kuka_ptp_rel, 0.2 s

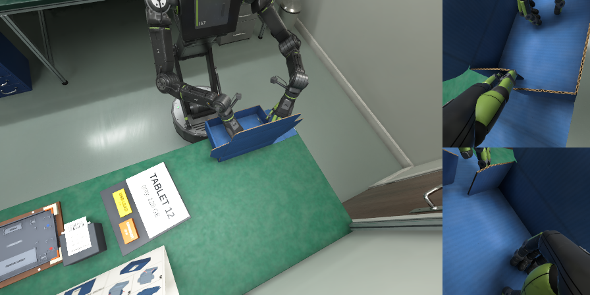R joints 40 11 -43 83 26 -72 16, 553 -30 818, -4 -2 -100, 90 44 -4, 32, tips 15 24 125, 21 70 125, 4 70 125, -12 71 122, -28 72 109. L joints 47 34 -40 85 55 -86 -10, 524 220 861, -23 20 -95, -73 61 30, 30, tips 56 -104 74, 26 -144 96, 4 -153 102, -18 -145 97, -40 -123 85. Torso joints 431. Base. Camera 918 -349 1740, -32 23 -92, 37 92 10

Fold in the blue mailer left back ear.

R: PTP_REL {A1 0.03, A2 -0.02, A3 0.01, A4 -0.05, A5 0.01, A6 0.01, A7 -0.02}
R: GRIP(39.9)
L: PTP_REL {A1 1.81, A2 -4.16, A3 -1.44, A4 -3.76, A5 -0.80, A6 1.79, A7 -2.30}
L: GRIP(29.6)
L: SET_index({index_x 1.1, index_y 1.8, index_z 0.4})
